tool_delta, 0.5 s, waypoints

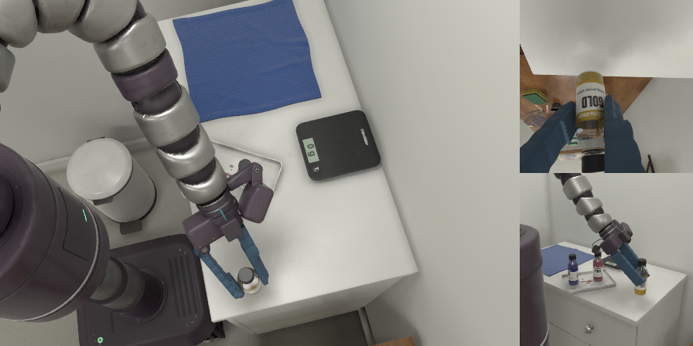R -66 944 148, 35 75 -57, 86 -1 52, 38. Camera 1041, -6 93 36, 100 7 0

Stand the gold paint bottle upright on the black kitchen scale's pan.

R506543471490500489491
